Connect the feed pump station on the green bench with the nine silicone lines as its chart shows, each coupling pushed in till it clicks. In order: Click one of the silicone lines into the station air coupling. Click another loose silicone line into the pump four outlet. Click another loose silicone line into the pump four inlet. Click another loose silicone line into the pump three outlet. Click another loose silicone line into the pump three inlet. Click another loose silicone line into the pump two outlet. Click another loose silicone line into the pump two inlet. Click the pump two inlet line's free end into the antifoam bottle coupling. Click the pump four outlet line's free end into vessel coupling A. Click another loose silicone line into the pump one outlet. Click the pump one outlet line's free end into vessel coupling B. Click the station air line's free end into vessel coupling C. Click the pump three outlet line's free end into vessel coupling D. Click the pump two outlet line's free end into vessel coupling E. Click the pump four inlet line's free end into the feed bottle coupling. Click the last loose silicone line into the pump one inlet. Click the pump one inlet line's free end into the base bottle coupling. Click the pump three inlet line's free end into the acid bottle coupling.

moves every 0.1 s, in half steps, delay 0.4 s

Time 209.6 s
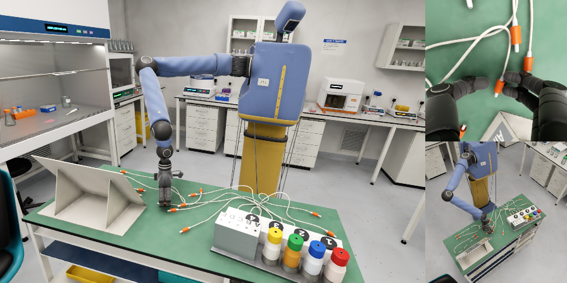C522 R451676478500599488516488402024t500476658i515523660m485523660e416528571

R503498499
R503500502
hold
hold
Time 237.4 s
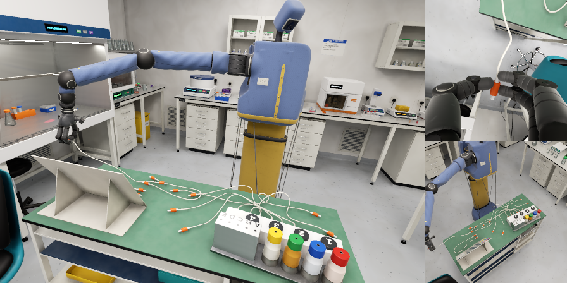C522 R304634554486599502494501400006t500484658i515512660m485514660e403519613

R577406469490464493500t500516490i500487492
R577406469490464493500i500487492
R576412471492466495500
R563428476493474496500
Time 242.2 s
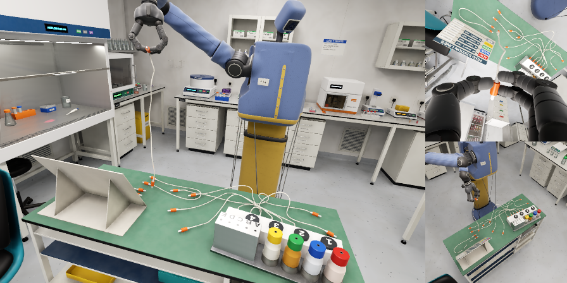C522 R435507494502596471598504517006t500484659i515511660m485514661e424447625

hold
hold
hold
hold
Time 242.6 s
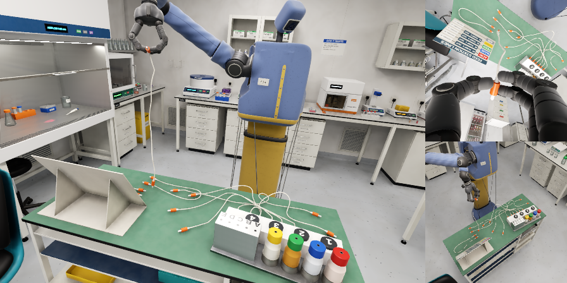C522 R435507494502596471598504517006t500484659i515511660m485514661e424447625

hold
hold
hold
hold
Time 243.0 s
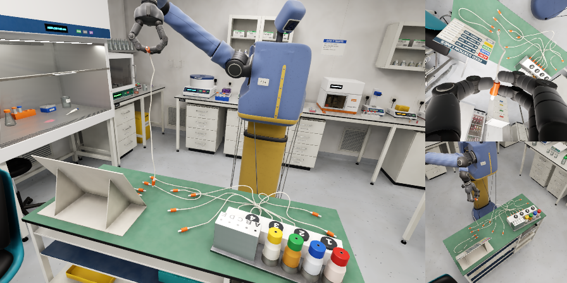C522 R435507494502596471598504517006t500484659i515511660m485514661e424447625

hold
hold
hold
hold
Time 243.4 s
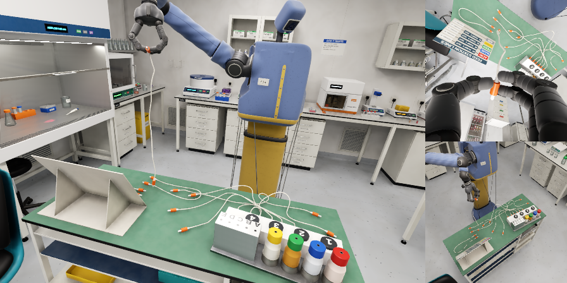C522 R435507494502596471598504517006t500484659i515511660m485514661e424447625

hold
hold
hold
hold
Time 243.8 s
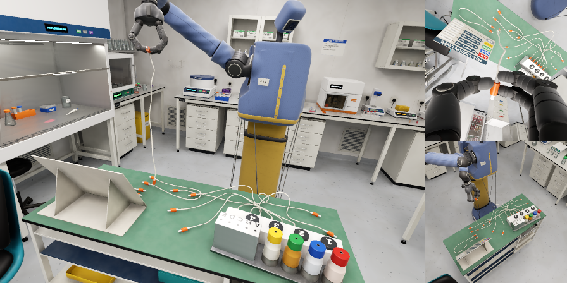C522 R435507494502596471598504517006t500484659i515511660m485514661e424447625

hold
hold
hold
hold
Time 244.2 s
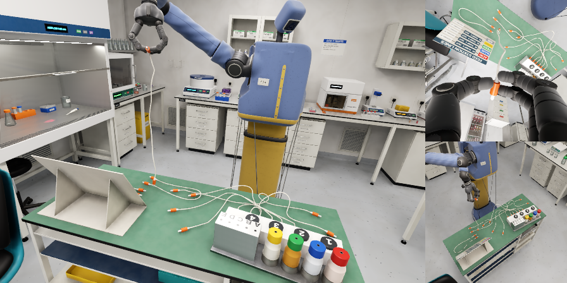C522 R435507494502596471598504517006t500484659i515511660m485514661e424447625

hold
hold
hold
hold
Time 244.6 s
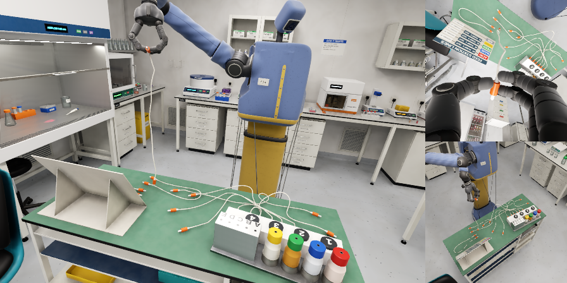C522 R435507494502596471598504517006t500484659i515511660m485514661e424447625

hold
hold
hold
hold
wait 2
